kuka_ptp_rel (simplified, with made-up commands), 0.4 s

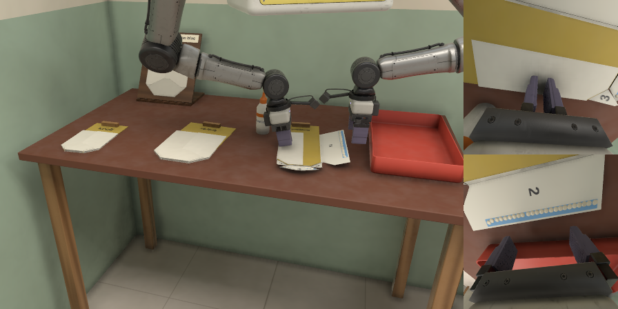R joints -15 54 -53 131 15 -77 -1, 132 -243 57, 0 0 -100, 92 -40 0, 94. L joints 43 12 -111 101 39 -64 -9, 212 -57 19, -8 -20 -98, -92 40 0, 14. Torso joints 512. Base. Camera -850 379 516, 87 -22 -43, -25 -97 0

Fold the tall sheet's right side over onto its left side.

R: PTP_REL {A1 0.54, A2 -2.32, A3 -0.95, A4 -6.88, A5 -0.83, A6 4.61, A7 -1.99}
L: GRIP(12.6)
